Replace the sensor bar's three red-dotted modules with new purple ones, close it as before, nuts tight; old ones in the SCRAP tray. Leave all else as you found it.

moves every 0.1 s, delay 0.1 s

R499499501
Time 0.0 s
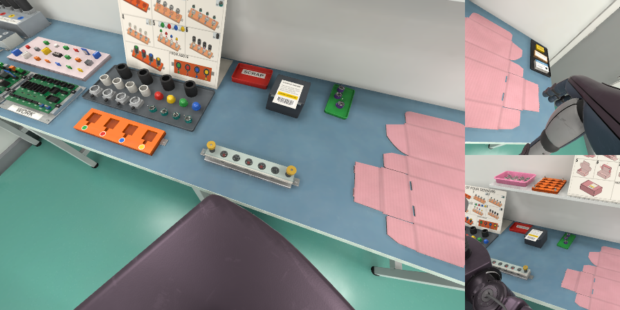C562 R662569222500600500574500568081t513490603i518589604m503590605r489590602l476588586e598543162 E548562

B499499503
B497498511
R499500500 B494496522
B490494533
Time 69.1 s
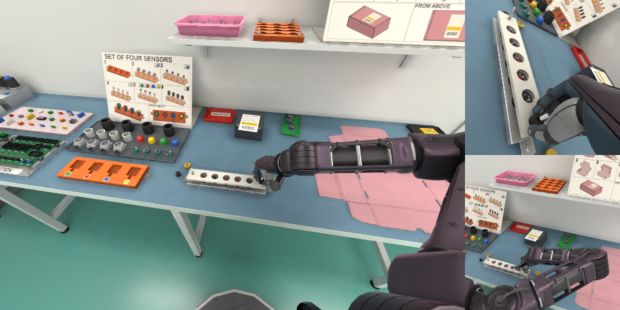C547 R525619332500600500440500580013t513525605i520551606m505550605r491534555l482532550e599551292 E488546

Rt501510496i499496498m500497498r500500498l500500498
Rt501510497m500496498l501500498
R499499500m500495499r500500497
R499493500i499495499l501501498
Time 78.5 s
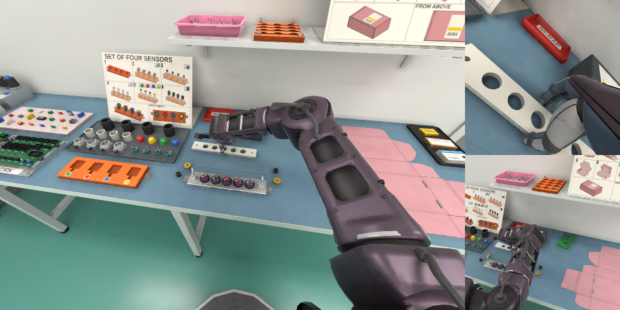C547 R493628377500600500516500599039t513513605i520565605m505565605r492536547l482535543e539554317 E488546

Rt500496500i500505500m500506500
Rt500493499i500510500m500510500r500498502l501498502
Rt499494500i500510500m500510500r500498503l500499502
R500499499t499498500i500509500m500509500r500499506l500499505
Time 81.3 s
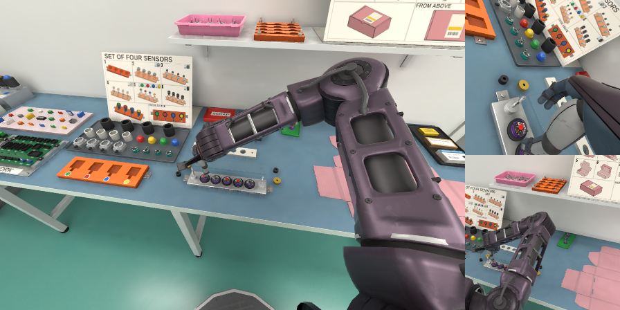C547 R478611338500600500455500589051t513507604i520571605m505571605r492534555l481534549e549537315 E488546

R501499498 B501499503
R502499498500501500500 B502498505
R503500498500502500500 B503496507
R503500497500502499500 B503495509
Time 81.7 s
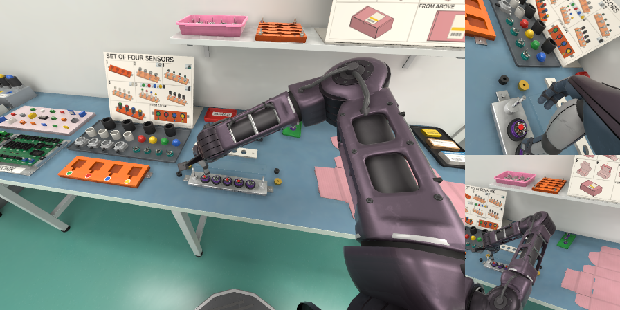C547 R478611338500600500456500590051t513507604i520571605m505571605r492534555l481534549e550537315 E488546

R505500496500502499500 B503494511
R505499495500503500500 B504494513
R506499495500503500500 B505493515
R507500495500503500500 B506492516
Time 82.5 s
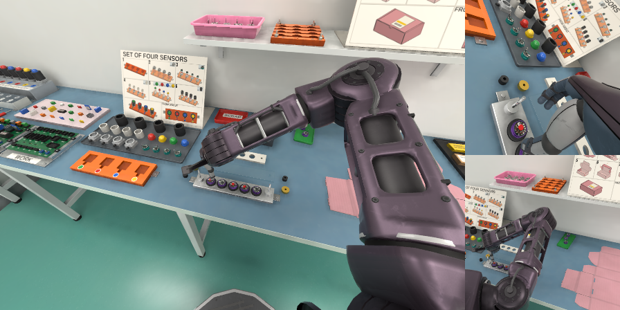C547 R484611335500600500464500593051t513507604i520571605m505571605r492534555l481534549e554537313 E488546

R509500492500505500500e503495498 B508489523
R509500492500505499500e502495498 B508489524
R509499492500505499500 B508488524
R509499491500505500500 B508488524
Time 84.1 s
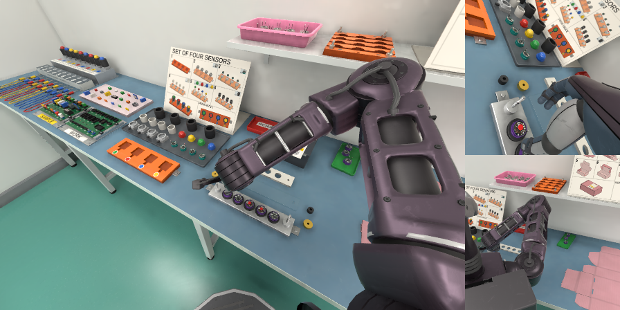C547 R498611323500600500490500599051t513507604i520571605m505571605r492534555l481534549e560536312 E488546

R504499493500503500500 B505493513
R504499494 B504495512
R502500495500502500500 B503495510
R501500496500502500500 B502496508
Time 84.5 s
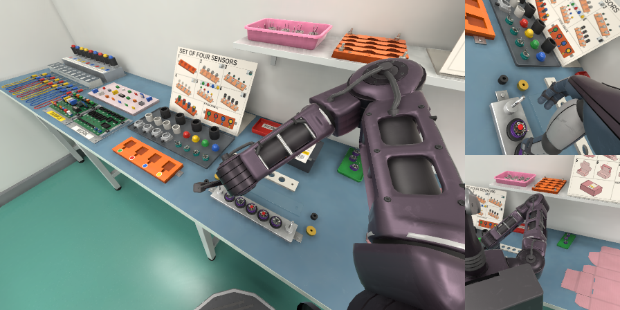C547 R500611320500600500493500600051t513507604i520571605m505571605r492534555l481534549e560536312 E488546

R501499497 B502497506
R501499498
B501499501
hold
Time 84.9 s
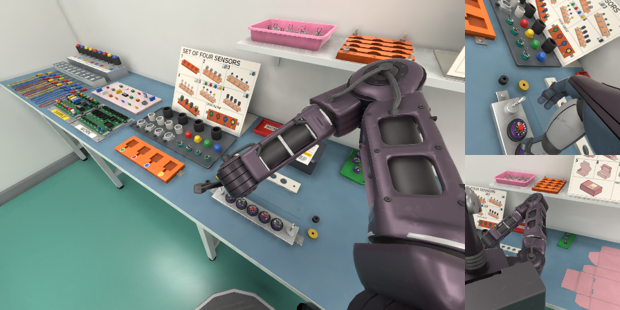C547 R500611319500600500495500600051t513507604i520571605m505571605r492534555l481534549e560537313 E488546

hold
hold
R499500499
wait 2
R499507499e495497503
R499515499e488497504
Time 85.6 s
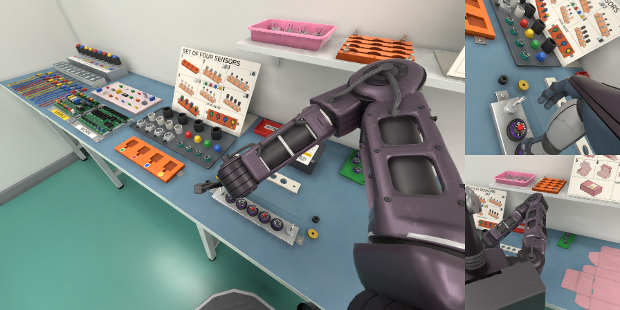C547 R501611320500600500495500600051t513507604i520571605m505571605r492534555l481534549e560537313 E488546

R499523499e484501505
R499526498e485505505
R499523499e488509504
R499516499
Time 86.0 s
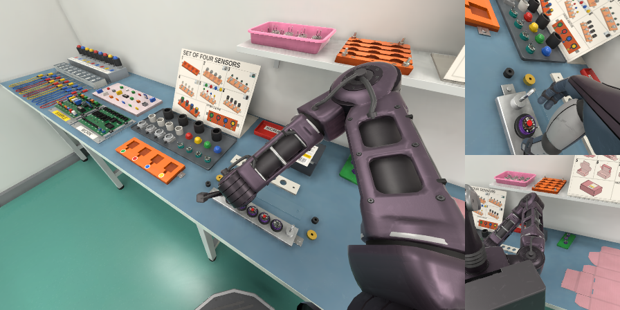C547 R501621319500600500495500600051t513507604i520571605m505571605r492534555l481534549e555539314 E488546

R500509499
hold
hold
hold
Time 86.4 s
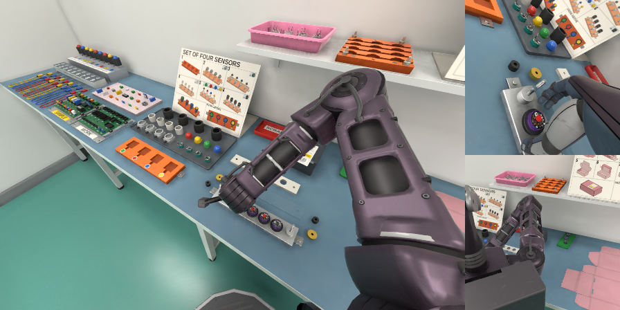C547 R501625319500600500495500600051t513507604i520571605m505571605r492534555l481534549e553541315 E488546

Rt500505500i500495500m500495500l501499501
hold
Rt500505500i500495500m500495500
Rt500504500i500495500m500495500
Rt500504500i500495500m500495500
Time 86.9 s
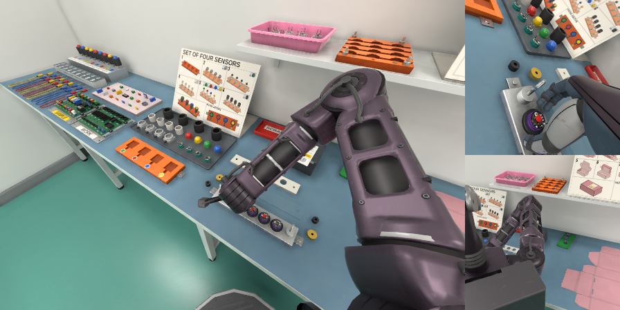C547 R501625319500600500495500600042t513512604i520567605m505567605r492534555l482533550e553541315 E488546

Rt500504500i500495500m500495500
Rt500504500i500495500m500496500
Rt500504500i500495500m500496500
Rt500504500i500495500m500496500
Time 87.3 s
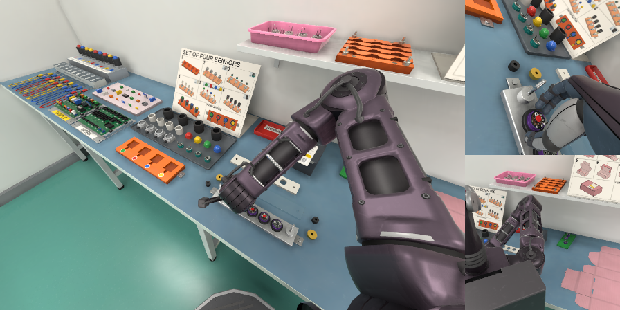C547 R501625319500600500495500600032t513516604i520560605m505561605r492534555l482533550e553541315 E488546

Rt500504500i500495500m500496500
Rt500504500i500495500m500501500
Rt500504500i500495500m500501500
Rt500505500i500494500
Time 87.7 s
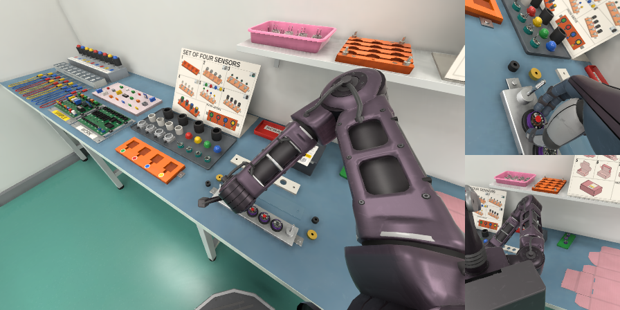C547 R501625319500600500495500600024t513520605i520555605m505558605r492534555l482533550e553541315 E488546

Rt500503499i499497499m500498500
Rt501507498i499495498m500496499r500500499l500500499
Rt501508498m500495499r500500497l500500498
R499497499t501508498i499493498m500495499l501500498
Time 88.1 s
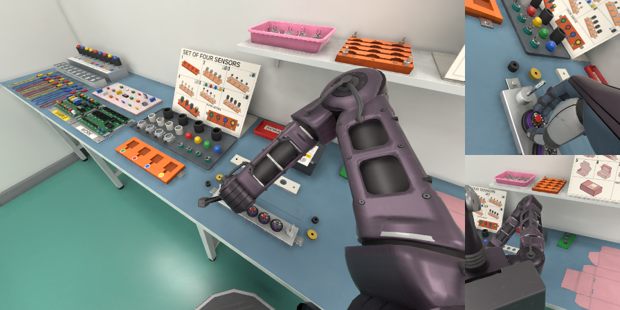C547 R501624319500600500495500600022t513522604i520555606m505558605r492534555l482533550e553541315 E488546

R499490499l501500498
R502484504r500500498l501500498
R508482512t501508498r500500498l500500498
R517485525500501500500e525484490
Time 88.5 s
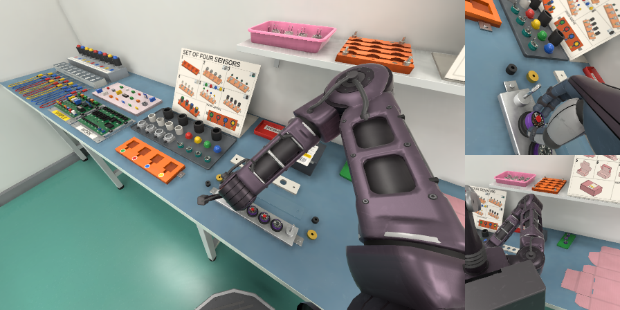C547 R501621320500600500495500600020t513523604i520554605m505556605r492534552l483533547e555539314 E488546

R525488538m500498499r500500498l500500498e533487487
R530490547500502500500e541502486
R532493550e546517486
R533495551500502500500r500501498l500501499e542526487
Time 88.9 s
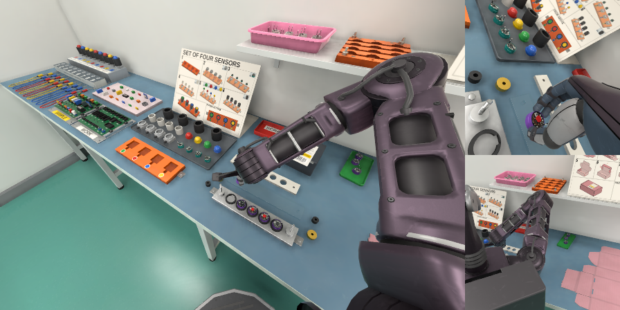C547 R510616334500600500496500600020t512523604i520554605m505556605r492534550l482533545e567535310 E488546

R534496552e531525489
R534497551501502499500e520518492
R533498550501502499500e509508496
R533499550
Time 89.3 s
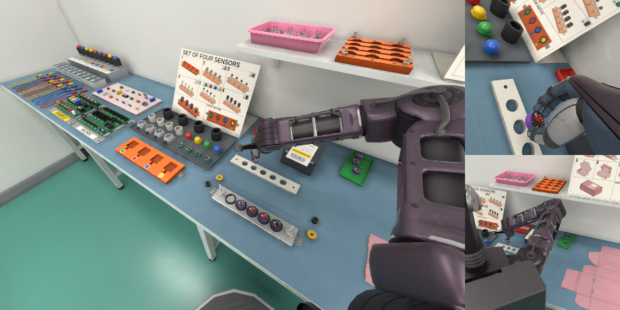C547 R523615355500600499499501600020t512523604i520554605m505556605r492535548l482534544e580544306 E488546

R533499551501501500500t502508498r499501499l500501499
R533501551501502500500
R533502551
R532502551501502500500
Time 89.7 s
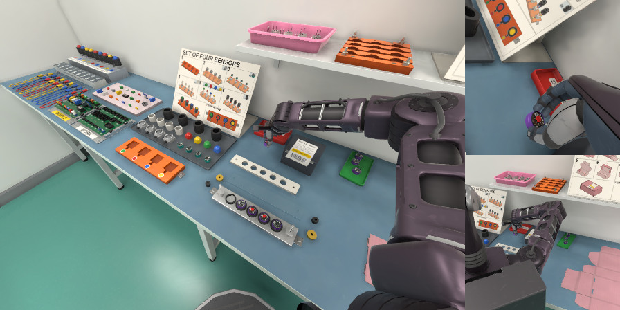C547 R536615376500600499501501600020t513523604i520554605m505556605r491536547l482535543e580546306 E488546

R530503549
R525506542501501499500
R518508531501501499500
R510507517
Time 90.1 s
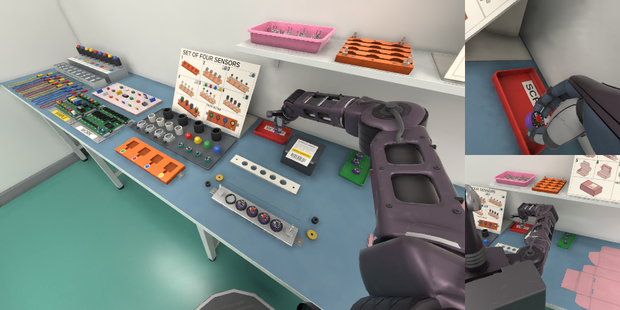C547 R549617395500600499503501600020t513523604i520554605m505556605r491536547l482535543e571554311 E488546

R503503507
hold
hold
hold
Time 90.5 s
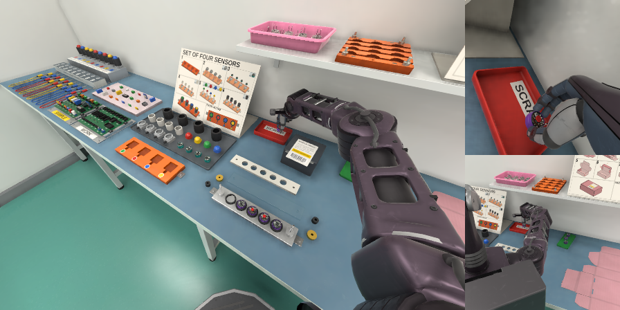C547 R552619400500600500504500600020t513523604i520554605m505556605r491536547l482535543e566558313 E488546

hold
hold
hold
R498499498
hold
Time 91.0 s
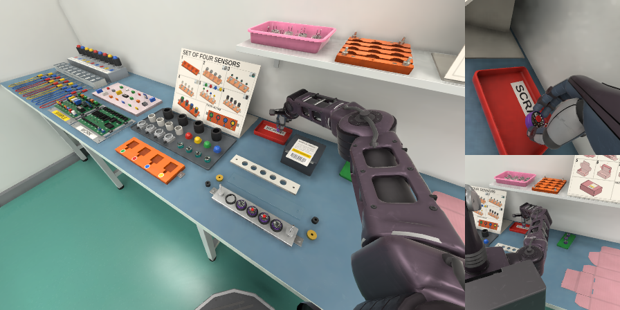C547 R552619400500600500504500600020t513523604i520554605m505556605r491536547l482535543e566558313 E488546

hold
hold
R499507497
R498514495500501500500
R499519496
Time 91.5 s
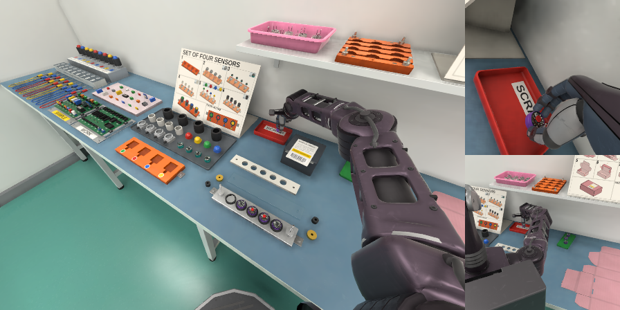C547 R552620400500600500504500600020t513523604i520554605m505556605r491536547l482535543e566558313 E488546

R499516498
R499511499
hold
hold
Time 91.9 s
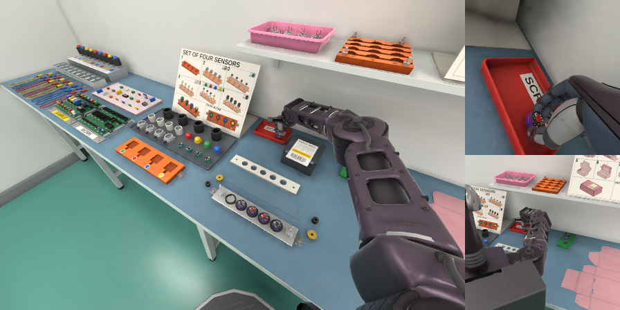C547 R551626399500600500505500600020t513523604i520554605m505556605r491536547l482535543e565562313 E488546

hold
hold
hold
R500499499
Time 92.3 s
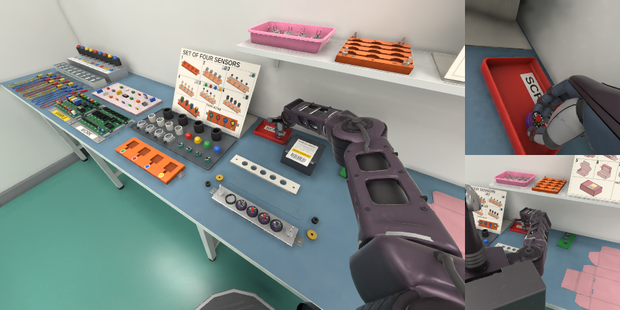C547 R551626399500600500505500600020t513523604i520554605m505556605r491536547l482535543e565562313 E488546

hold
hold
hold
R500500498t501504499i499496499m500499500
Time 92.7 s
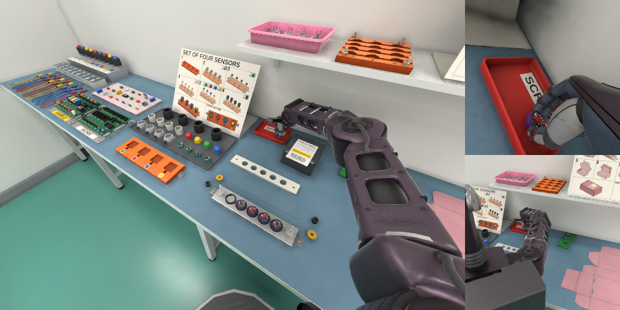C547 R552626399500600500505500600020t513523604i520554605m505556605r491536547l482535543e565562313 E488546

Rt501500500i500499500m500499500
Rt500498500i500502500m500502500
R499500499t500496500i500504500m500505500
Rt500496500i500504500
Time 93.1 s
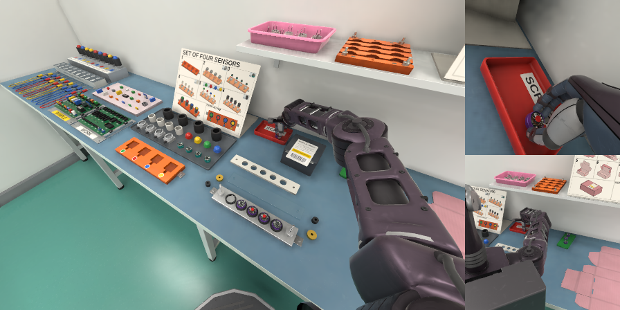C547 R552627399500600500505500600022t513521604i521555606m505556605r491536547l482535543e565562313 E488546

R499498499t500498500i500506500r500500501l500500501
R499492499t500499500i500504500r500500503l500500502
R500484498r500499503l500499503e504487500
R500472494500501500500m500501500r500498505l501498505
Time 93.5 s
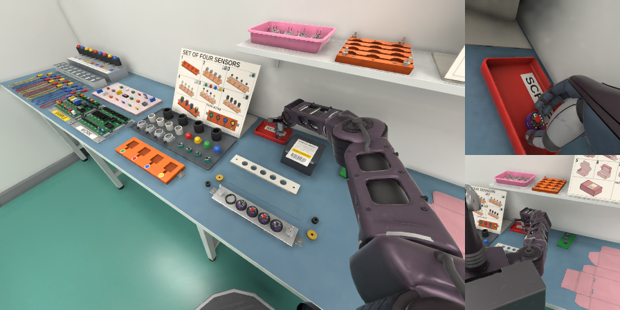C547 R552626399500600500505500600030t513518604i521561606m505561605r491536548l481535544e565562313 E488546

R501461487500502500500r500499504
R504457475500505500500i499500500r500500503l500500502
R508458465500507500500r500500502l500500501
R512463456500509500500l500500501
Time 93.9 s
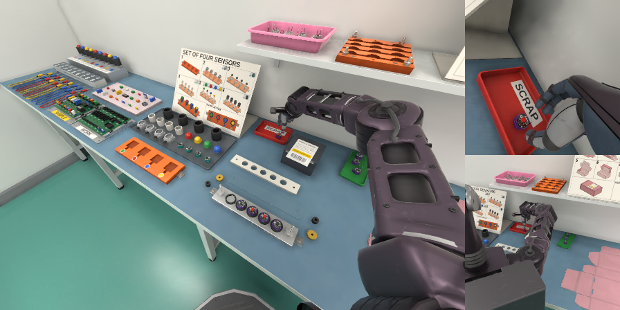C547 R553613395500600500508500600031t513518604i520562606m505561605r491534553l482533548e573550310 E488546

R515468453499510500500e543484468
R519474452499511500500r500500501l501500501e541491466
R524479452499513500500e538496465
R530484453499514500500e535499464
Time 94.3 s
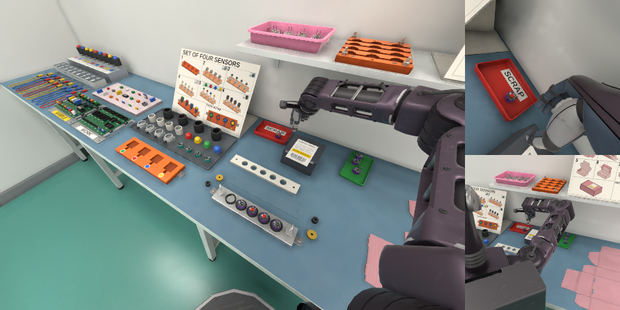C547 R559600378500600500521500598032t513518604i520562606m505561605r491534555l482533549e590542298 E488546

R536488457499515500500e532506464
R543493463499516500500e529510464
R548498470499516500500e525513466
R553503479499516500500
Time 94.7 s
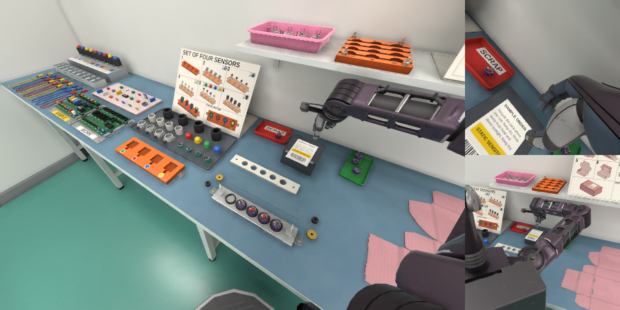C547 R573595361500600500541500591032t513518604i520562606m505561605r491534555l482533550e604543284 E488546

R555507487499515499500
R555512495500515499500
R554516501500514499500
R552522506500512500500
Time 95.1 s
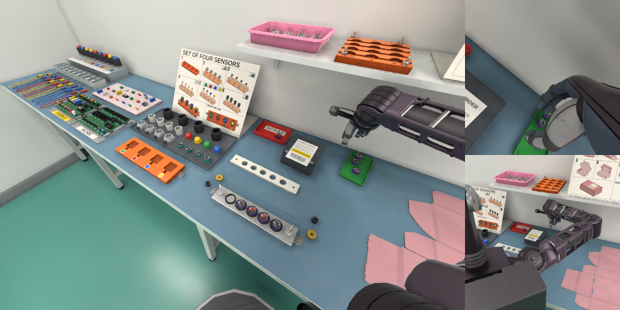C547 R595597355500600500559500581032t513518604i520562606m505561605r491534555l482533550e610549274 E488546

R548526510500510499500
R541532511500509499500
R532535510500507499500
R519532506
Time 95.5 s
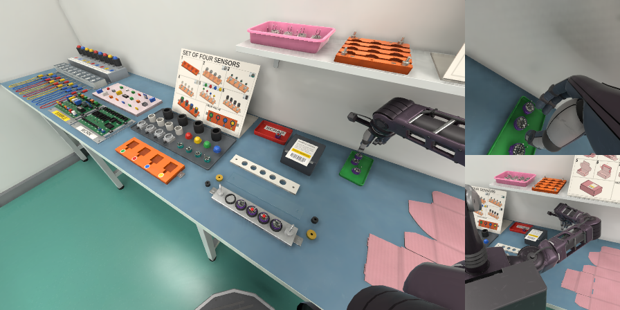C547 R614608359500600499571501571032t513518604i520562606m505561605r491534555l482533550e609551276 E488546

R508525503
R501514501
R500505500501501500500
hold
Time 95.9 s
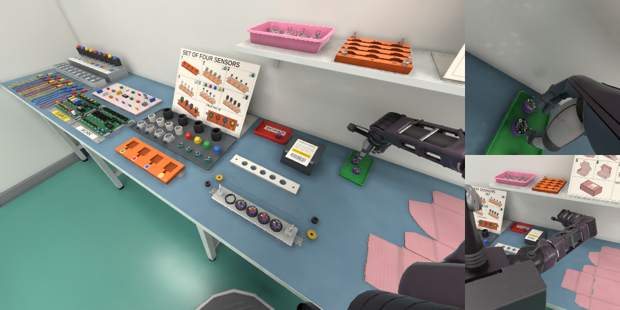C547 R620619361500600499573500568032t513518604i520562606m505561605r491534555l482533550e607553280 E488546

hold
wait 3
R498499500
hold
hold
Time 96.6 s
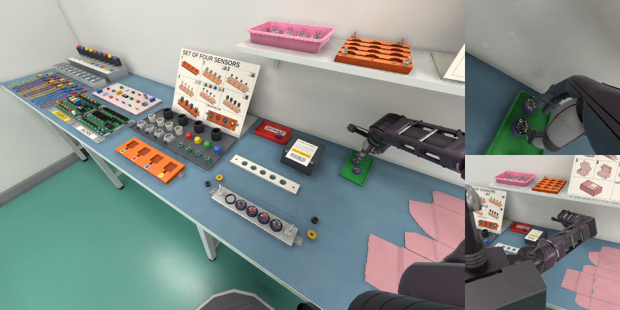C547 R620619361500600500574500568032t513518604i520562606m505561605r491534555l482533550e607553280 E488546

hold
R497507500
R495515500
R495520500
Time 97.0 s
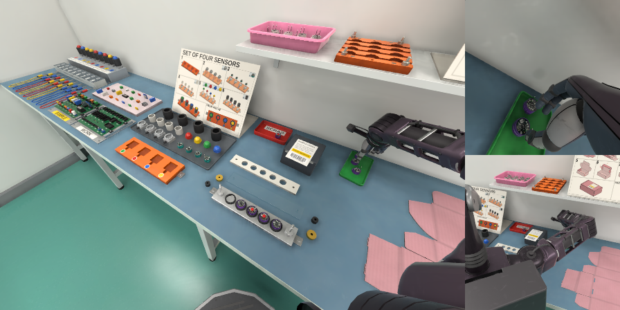C547 R620620361500600500574500568032t513518604i520562606m505561605r491534555l482533550e607554280 E488546

R497519499
R499512499
hold
hold
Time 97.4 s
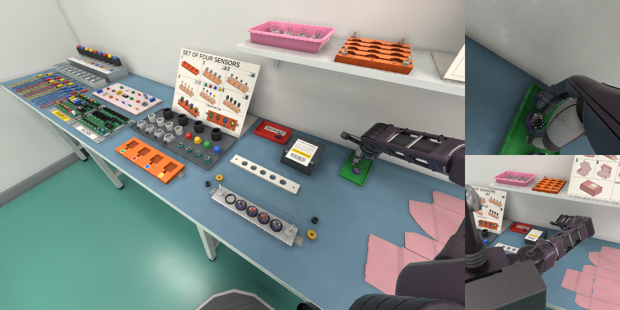C547 R619627361500600500574500568031t513518604i520562606m505561605r491534555l482533550e606555282 E488546

Rt500504501i500494500m500496501
hold
Rt500505500i500494500m500496500
Rt500506500i500494500m500494500
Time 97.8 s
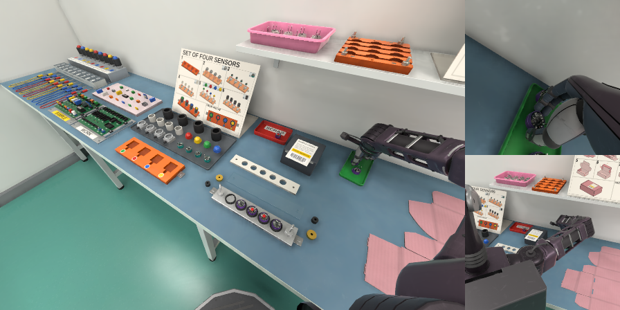C547 R619627361500600500574500568024t513520605i520556606m505558606r491534555l482533550e606556282 E488546

Rt500501500i500494500m500499500
Rt500504499i500498499m500498499
Rt500509497i500497498m500497498r500500498l500500499
Rt501512497i499497498m500496498l500500498
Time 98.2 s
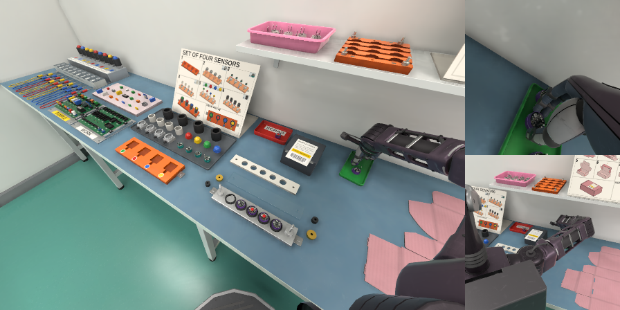C547 R619627361500600500574500568022t513521605i520554606m505557605r491534555l482533550e606556282 E488546

R499498499i499495499r500500497
R499492500i499494499l501500498
R498484500t501509498r500500498l501501498
R493472501500498500500i499493498r500500498
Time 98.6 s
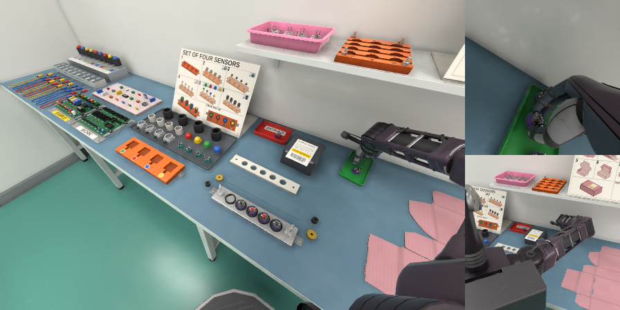C547 R619625361500600500574500568020t513523604i520555606m506556605r491534552l482533547e606555282 E488546

R485463502500497500500r500500498l500500498
R471460504500494500500
R458463506500492499500r500500498l500500498
R448469506500490500500
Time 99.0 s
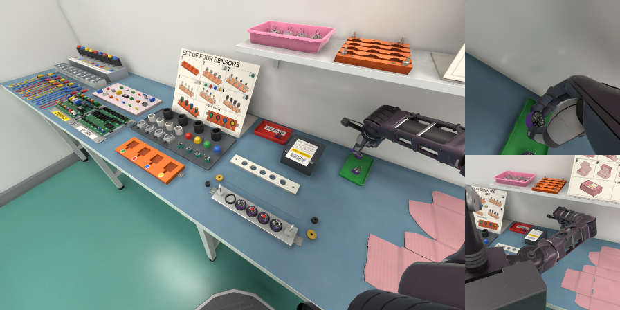C547 R611611363500600500569500572020t513523604i520555606m506556605r492534550l482533545e607552280 E488546

R444475505500489500500
R442480503500489500500t502509498r500501498l500501499
R441483501500488500500t502508498i499494498
R440487497499487500500t502509498e489489514
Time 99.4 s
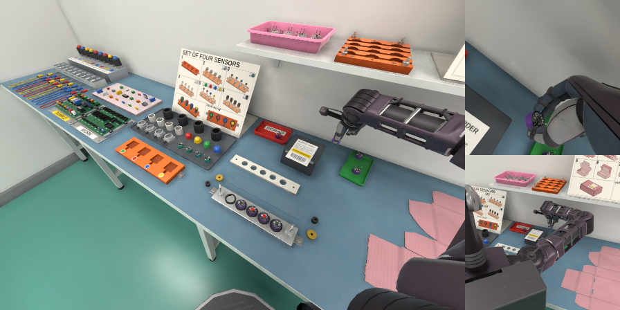C547 R589602364500600500558499581020t513523605i520555606m506556605r492534548l482534544e605549283 E488546

R439489494499487500500t501508498r500501500
R440491491500488500500t501507499i499495499m500498500
R439494488500487501500t501508498
R441496484500487501500t501509498i499494499m500497500
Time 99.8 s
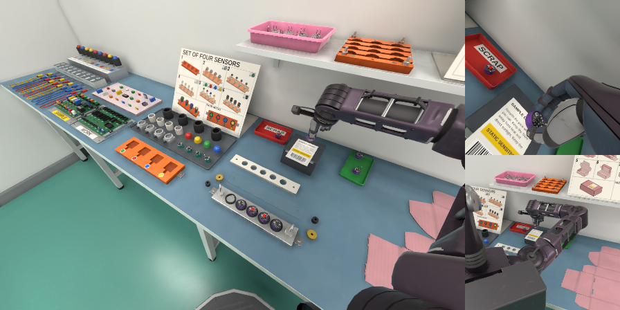C547 R565598361501600500543499590020t513523605i520555606m506556605r492535548l482535543e600545289 E488546

R441498481500487501500i499493498e486490514
R442499477500487500500e482483515
R444501474500487500500t501509498r500501499e481484515
R446503471499487500500e481489515
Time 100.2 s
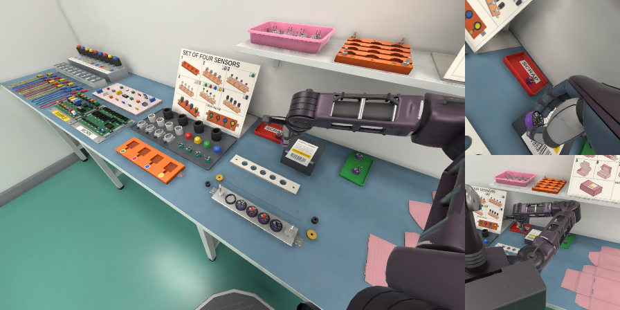C547 R541597353501600501526499597020t513523605i520555606m506556605r492536548l482535543e594541295 E488546

R448506468499487500500e477486516
R449508465499487500500e473487517
R451510463500487501500e471486516
R454514462500488501500e467489517
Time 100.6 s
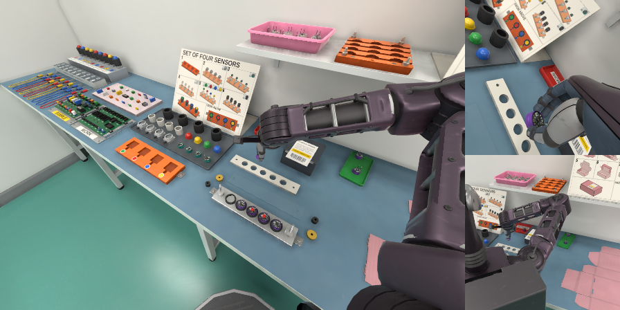C547 R521600340501600500508500600020t513523605i520555606m506556605r492536547l482535543e584536301 E488546

R457517461500489500500e463493519
R461524462499490500500e457497520
R466530465499491500500e457506519
R477533475500493500500e468517516
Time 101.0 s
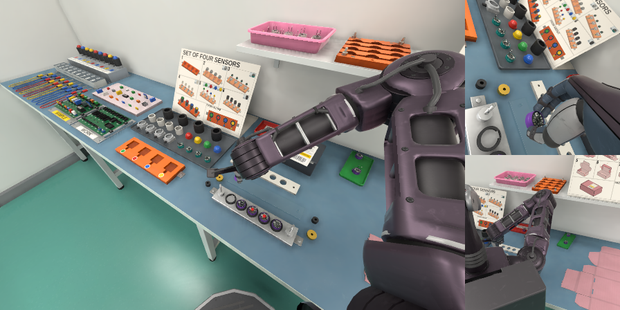C547 R505608325501600500493500600020t513523605i520555606m506556605r492536547l482535543e569533309 E488546

R488533486e480524512
R496527495e491521508
R499519498e497515505
R499509499e499509502
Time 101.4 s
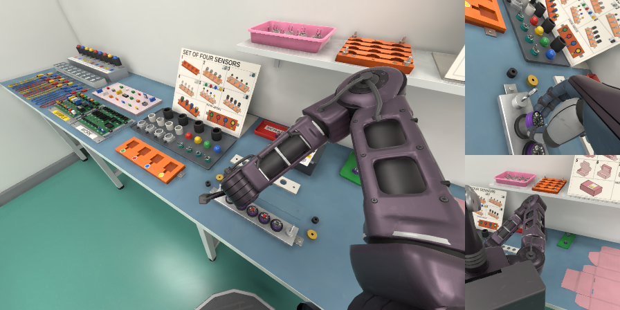C547 R501620320500600500488500599020t513523605i520555606m506556605r492536547l482535543e558540314 E488546

R499503499e500501501
hold
hold
hold
